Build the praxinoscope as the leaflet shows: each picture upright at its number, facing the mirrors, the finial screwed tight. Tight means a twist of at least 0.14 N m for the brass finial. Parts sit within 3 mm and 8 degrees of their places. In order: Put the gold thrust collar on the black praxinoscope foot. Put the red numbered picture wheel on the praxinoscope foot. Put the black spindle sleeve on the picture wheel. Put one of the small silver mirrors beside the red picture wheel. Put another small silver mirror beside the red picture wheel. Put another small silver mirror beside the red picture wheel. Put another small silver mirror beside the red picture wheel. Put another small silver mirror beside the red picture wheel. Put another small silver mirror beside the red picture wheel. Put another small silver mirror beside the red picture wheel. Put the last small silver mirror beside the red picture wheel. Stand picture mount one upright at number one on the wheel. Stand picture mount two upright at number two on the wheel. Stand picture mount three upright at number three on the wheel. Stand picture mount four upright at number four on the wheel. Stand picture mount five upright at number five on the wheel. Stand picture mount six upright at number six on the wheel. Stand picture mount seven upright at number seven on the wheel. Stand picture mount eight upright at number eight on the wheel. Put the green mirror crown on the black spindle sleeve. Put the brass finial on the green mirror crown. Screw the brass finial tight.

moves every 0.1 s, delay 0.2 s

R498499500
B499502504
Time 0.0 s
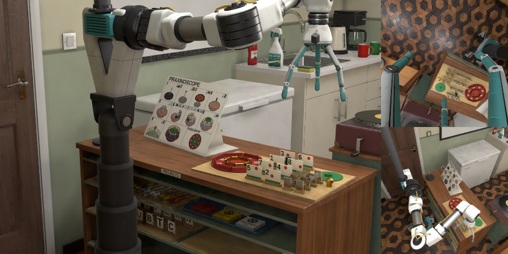C514 R589588692500600500431500572175t500404700i583548700m417548700e525532628

B498508514
R498498501 B495515529
B492523543
B490529555
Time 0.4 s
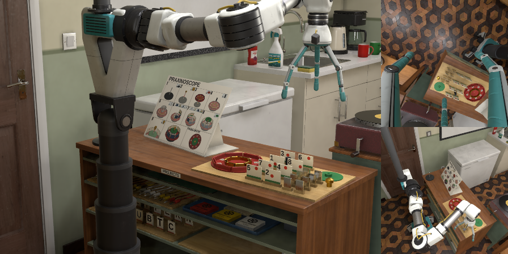C514 R589588696500600500429500570175t500404700i583548700m417548700e525532630

B488534564
B486537571
B485539575
B485538576
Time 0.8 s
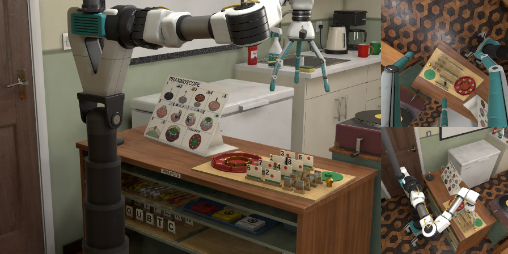C514 R581588729500600500418500557175t500404700i583548700m417548700e530532651

B486537573
B487534568
B489530559
B491525548
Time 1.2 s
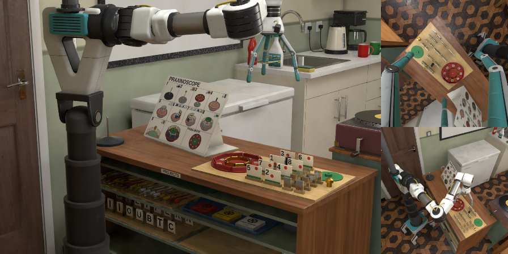C514 R563587769500600500408500538175t500404700i583548700m417548700e531532681

B494518536
B496511521
hold
hold
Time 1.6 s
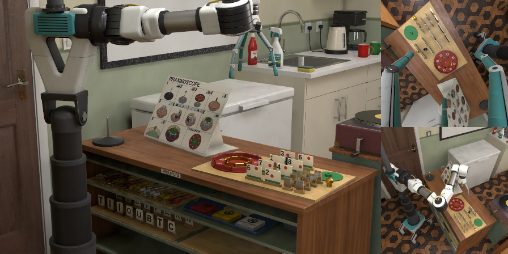C514 R549587790500600500403500526175t500404700i583548700m417548700e529532701

hold
hold
hold
hold
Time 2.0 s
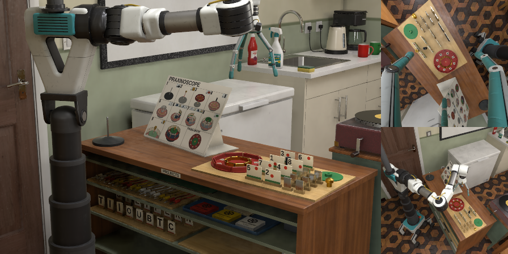C514 R550588790500600500403500526175t500404700i583548700m417548700e528532702

R496499500
R498504499e498498498
R499512499e497500498
R499520499e497506498
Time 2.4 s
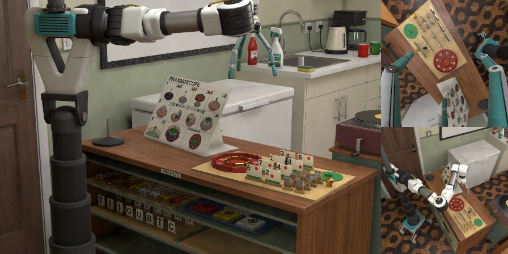C514 R549588791500600500403500526175t500404700i583548700m417548700e528532702

R498528500e496508498
R498533500e496511498
R498533500e496514498
R499531500e497517499
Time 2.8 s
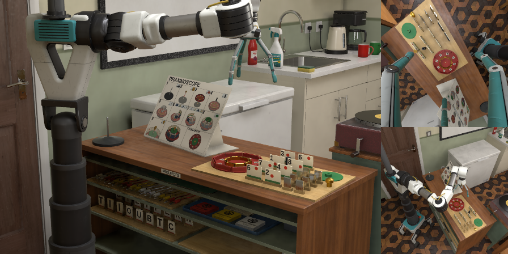C514 R549595790500600500403500526175t500404700i583548700m417548700e527533702

R499527500e497518500
R499527500e497519500
R499528499e497520500
R498529499e497519500
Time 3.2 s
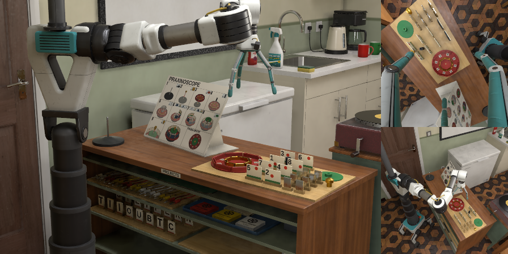C514 R549605791500600500403500526175t500404700i583548700m417548700e526537702

R498527499e497517500
R498524500e497515501
R499521499e496513501
R499516499e496512501
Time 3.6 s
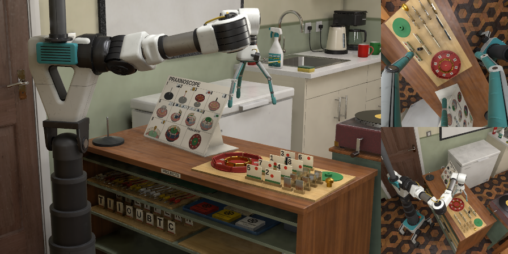C514 R549614791500600500403500526175t500404700i583548700m417548700e525543702

Re496506501
hold
hold
hold
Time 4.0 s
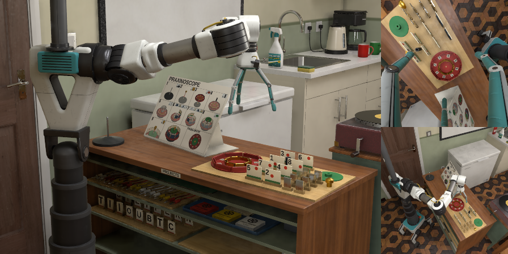C514 R550619790500600500403500526175t500404700i583548700m417548700e524547702

hold
R502500500t500503500i497499500m503499500
R507501501t500509500i492496500m508496500
R516502501t500512500i490494500m510494500
R524503502t500511500i491494500m509494500
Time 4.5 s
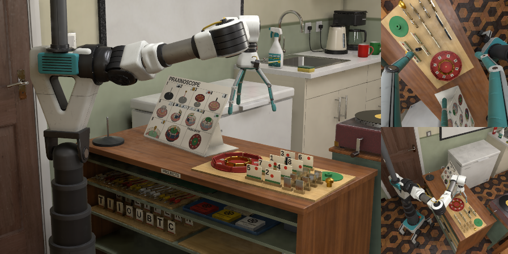C514 R550620790500600500403500526175t500405700i582548700m418548700e524547702

R528504502t500511500i491494500m509494500
R528504503t500511500i491495500m509495500
R522504502t500511500i490495500m510495500
R515502501t500511500i490495500m510495500
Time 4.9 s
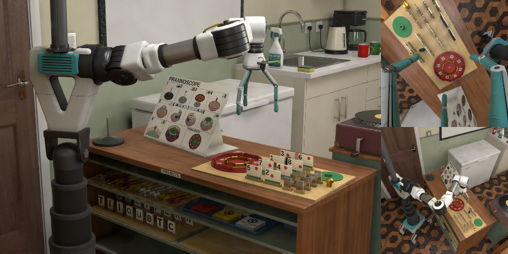C514 R556621791500600500403500526147t500421700i569540700m431540700e525548704

R508500500t500511500i490494500m510494500
R503499500t500511500i491494500m509494500
Rt500511500i490494500m510494500
Rt500511500i490494500m510494500
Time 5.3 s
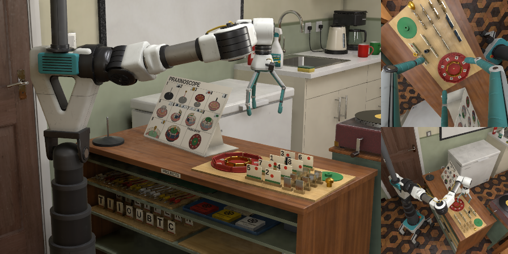C514 R563622791500600500403500526117t500436700i556533700m444533700e527550706

Rt500511500i490494500m510494500
Rt500512500i490494500m510494500
Rt500512500i490494500m510494500
Rt500512500i489494500m511494500
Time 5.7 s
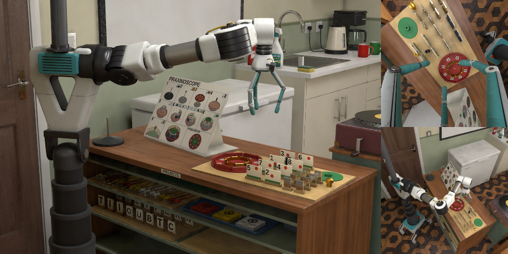C514 R563622792500600500403500526087t500451700i543525700m457525700e527550706

Rt500512500i489494500m511494500
Rt500506500i490494500m510494500
Rt500506500i495497500m505497500
Rt500504499i496498499m504498499
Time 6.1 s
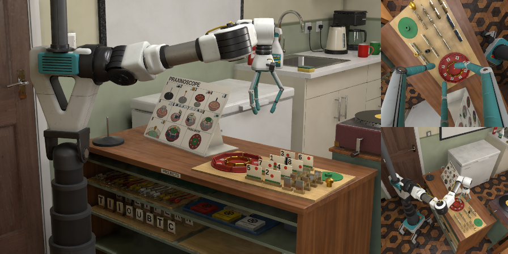C514 R563622792500600500403500526055t500467700i530517700m470517700e527550706

R499498499t500513497i487493496m513493496
R498497499t500501500i499499500m501499500
hold
hold
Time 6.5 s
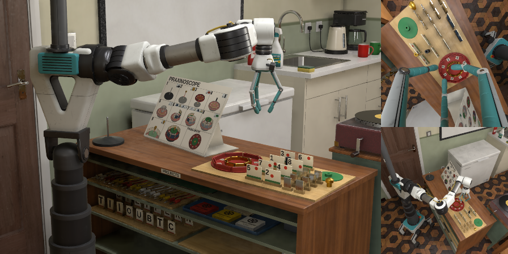C514 R563622792500600500403500526034t500476698i520512698m480512698e527550706

hold
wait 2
R499499499500501500500
R500499499500503500500
R502500499500507500500
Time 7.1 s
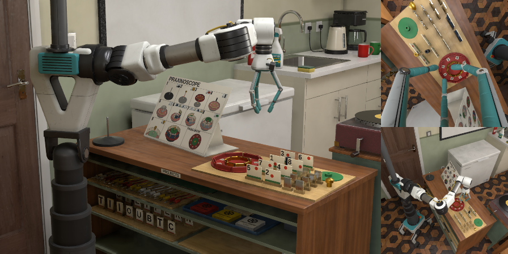C514 R563622792500600500403500526040t500474700i523513700m477513700e527550706

R505501500501512500500e503506503
R507502500501516500500e503509502
R510503500501521501500e504511503
R512504500501526501500e504511503
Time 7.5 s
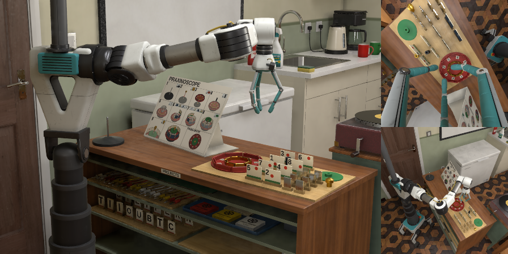C514 R564622792500600500405500532040t500474700i523513700m477513700e527551707

R514505500501530501500e504512503
R515506500502534501500e505513505
R517507500501538501500e505515505
R518508500501541502500e505515506
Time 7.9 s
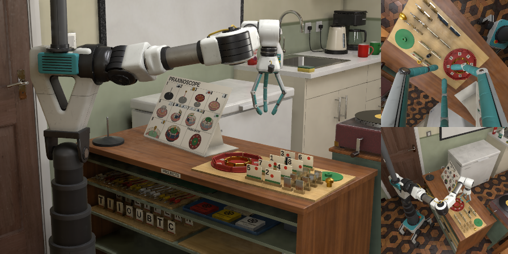C514 R568624792499600501416498555040t500474700i523513700m477513700e528554707

R519509500501544502500e506517508
R521510500500547502500e506518509
R521510501500550502500e507517512
R521511501500552503500e507516513
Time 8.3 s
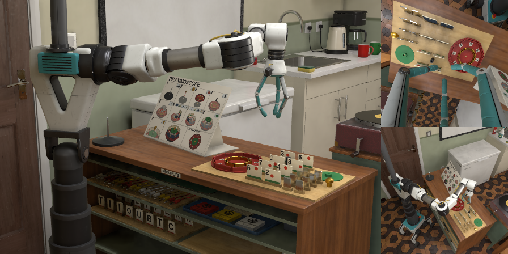C514 R574626792498600503447496585040t500474700i523513700m477513700e530558709

R522511502500554503500e507516514
R521512502499555503500e506516514
R521511502498555502500e506516515
R521511502498555502500e507516517
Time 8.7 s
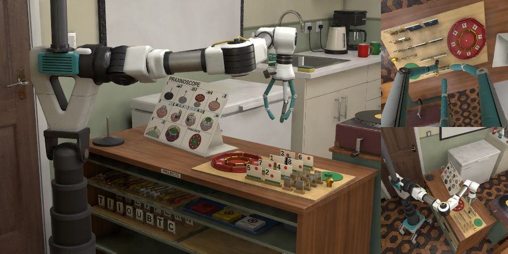C514 R581630793497600505500495600040t500474700i523513700m477513700e531563712

R520510502498555502500
R520509502498555502500
R519509502498555502500
R518508503497553501500
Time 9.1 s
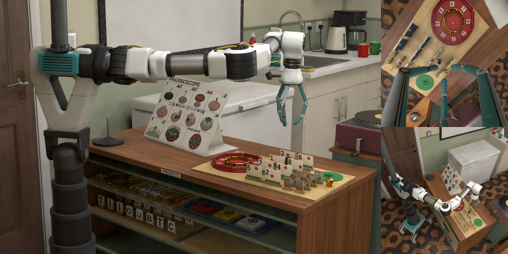C514 R588634793497600505557498582040t500474700i523513700m477513700e533568716

R517506503497551501500
R516505503497549501500
R515503502498547500500
R514503502498544499500
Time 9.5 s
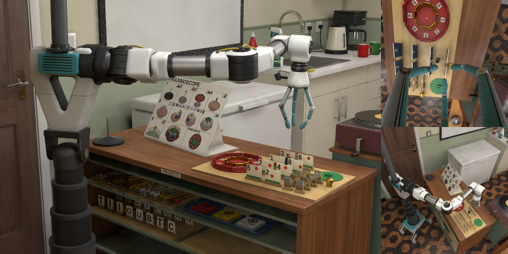C514 R594637794497600504593502537040t500474700i523513700m477513700e535570722

R512501501498540499500
R511500501498537499500
R510499501498533499500
R508499501498530499500
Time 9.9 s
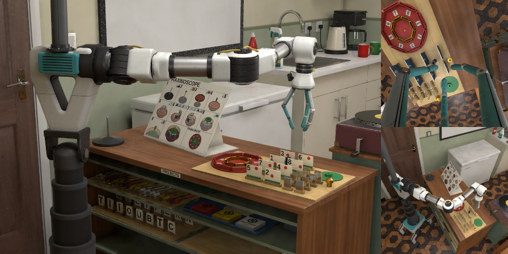C514 R600639795498600503599502489040t500474700i523513700m477513700e536572726

R507499501498525499500e503504514
R505498500499521499500e502502512
R504498500499516499500e502501510
R502498500500512499500e502501508
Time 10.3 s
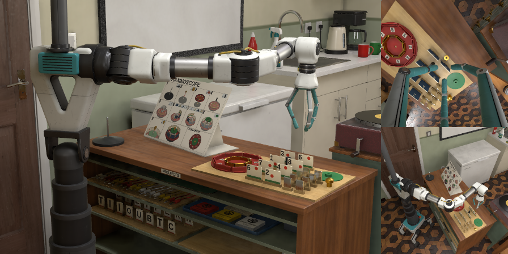C514 R603639795499600501590501456040t500474700i523513700m477513700e537573730

hold
hold
R499498499
hold
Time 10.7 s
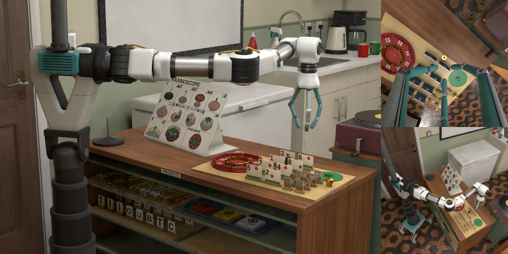C514 R605639795500600500582500443040t500474700i523513700m477513700e537573731

hold
Rm488507500
hold
R498498499m488507500
Rm491505500
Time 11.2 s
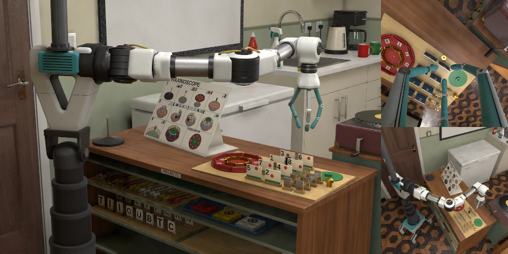C514 R605639795500600500582500442042t500474700i523513700m474515700e537573731

Rm494504500
hold
hold
hold
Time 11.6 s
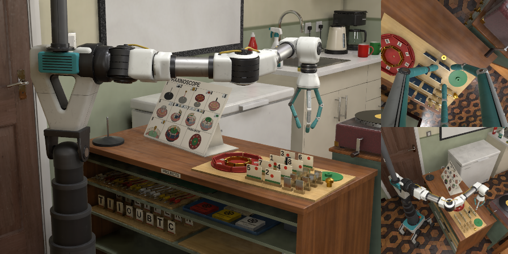C514 R605639795500600500582500442053t500474700i523513700m460523700e537573731

hold
R497503500500501500500
R496510501499502500500
R496521502
R497532501
R498543500
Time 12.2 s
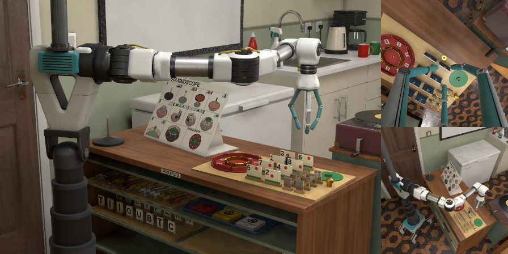C514 R604641796500600500581500441054t500474700i523513700m459523700e537573731

R498551499
R498555499
R499556499
R498551499
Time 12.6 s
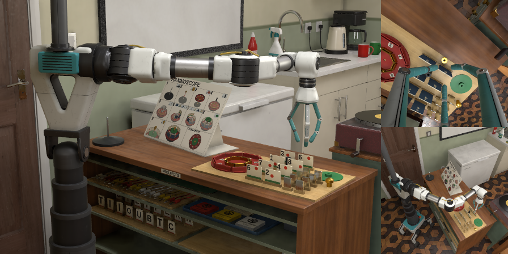C514 R604655796500600499581500441054t500474700i523513700m459523700e537575732

R498543499
R498529499
R498518498
R498509499
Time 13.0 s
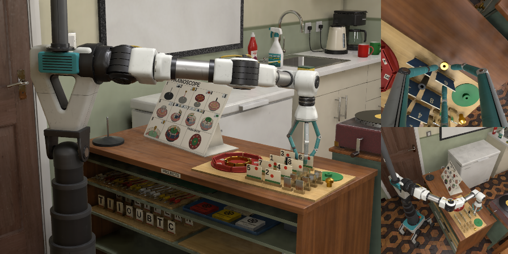C514 R604671796500600499581500441054t500474700i523513700m459523700e537578734

R498504499
hold
hold
hold
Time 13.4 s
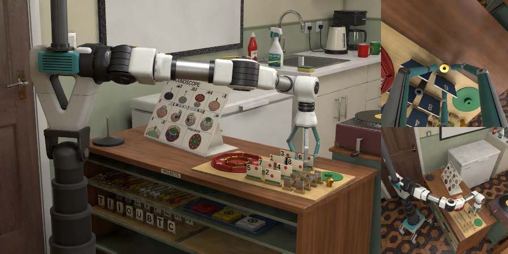C514 R604675796500600499581500441054t500474700i523513700m459523700e537579735

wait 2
Rt500510500i487493497
Rt500511499i485492496
Rt500512499i486492496
Rt500513498i486490495
Rt500513497i488488494
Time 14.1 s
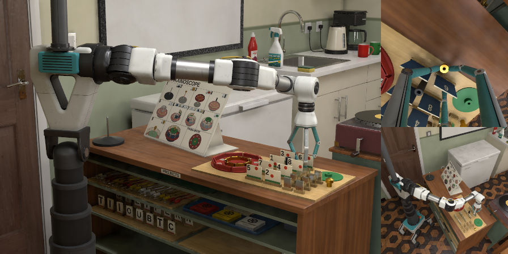C514 R604675796500600499581500441044t500480700i515510698m459523700e537579735

Ri492487495
Ri497486497
Rt500512497i500486498
Rt500513496
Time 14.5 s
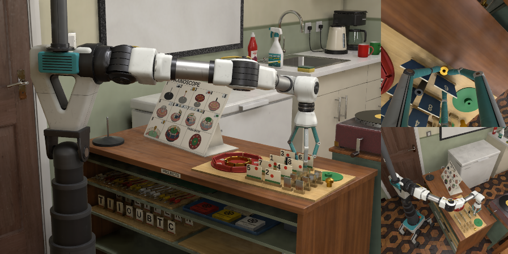C514 R604675796500600499581500441039t500482700i507512696m459523700e537579735

hold
hold
R498492499
R498483499
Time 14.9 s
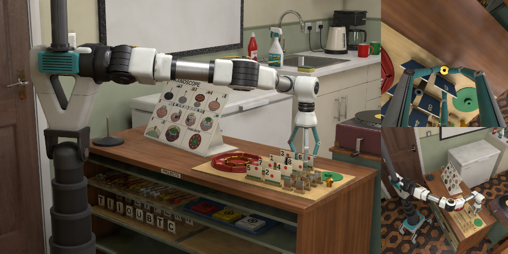C514 R604675796500600499581500441040t500483700i511511697m459523700e537579735

R499468499
R498455499501500500500
R493440500501499500500
R484431502501497500500
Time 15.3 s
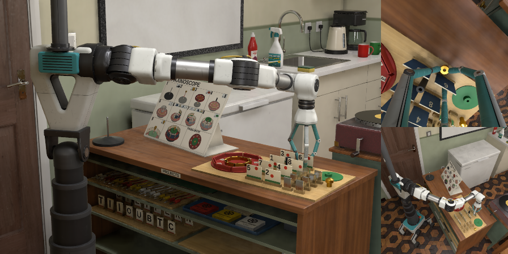C514 R604671796500600499581500441041t500483700i511511697m459523700e537578734

R463440507500492500500
R442458512500486500500
R426477516499482500500
R418488519500480500500
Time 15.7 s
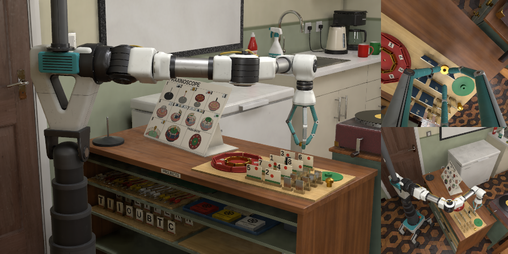C514 R600653797500600501582500443041t500483700i511511697m459524700e536573728

R415494521500479501500
R414496523500479501500
R414497524500479501500
R415497525500479501500
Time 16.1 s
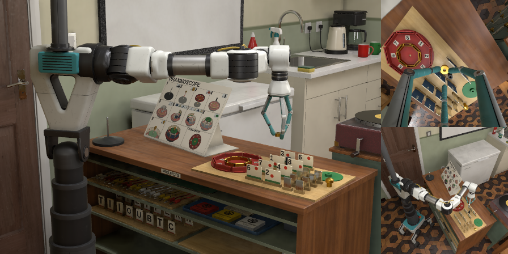C514 R577647803501600500592499461041t500483700i512511697m459524700e535569720

R416497526500478501500
R416497528500478501500
R416497529500478501500
R417497530500479501500
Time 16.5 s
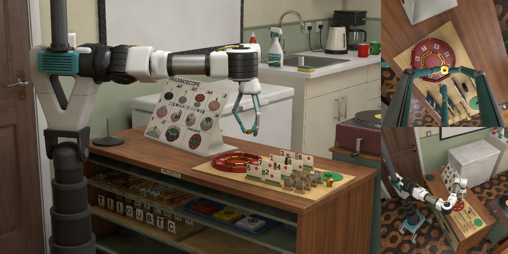C514 R551646812501600500599499483041t500483700i512511697m459524700e535569721

R418497532500479501500e506518543
R419497533500479501500e504519551
R420497535500478501500e502518557
R420497536500478501500e499518562
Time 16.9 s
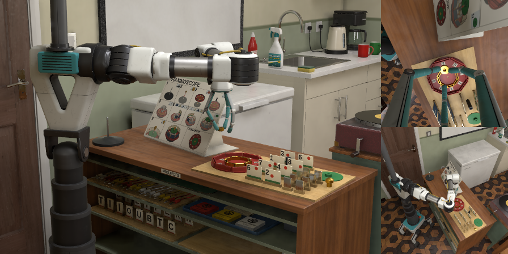C514 R525646822501600500600499507041t500483700i512511697m459524700e537574731

R420497536500478500500e495519567
R421497537500479500500e490520571
R421497539500479500500e485518574
R422497540500479501500
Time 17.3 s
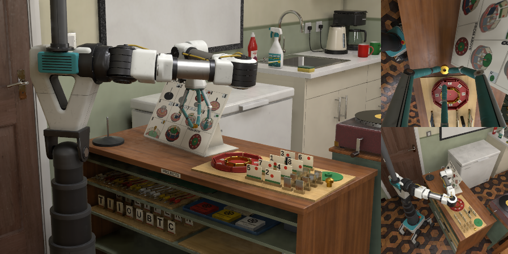C514 R501646834500600500595500530041t500483700i512511697m459524700e537580751

R423497542500479501500
R423497543500478501500
R424497544501478500500
R424497545501478500500
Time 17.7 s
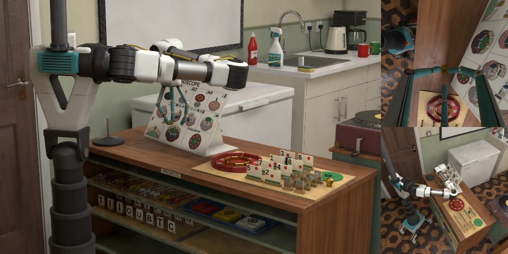C514 R476645847500600500586500551041t500483700i512511697m459524700e532586776

R425498545501479500500e452503568
R426497547501479500500e450489564
R427498548501479500500e447483560
R428497549501479500500
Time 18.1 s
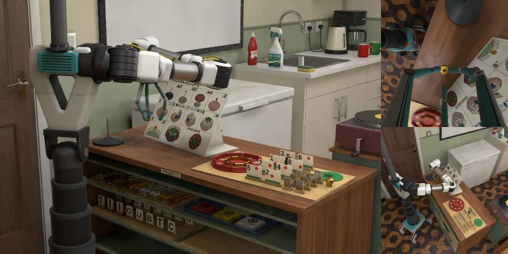C514 R453645862500600500571500570041t500483700i512511697m459524700e518589801

R429498549501479500500
R432498548501480500500
R440498543501482501500
R450499536501485501500
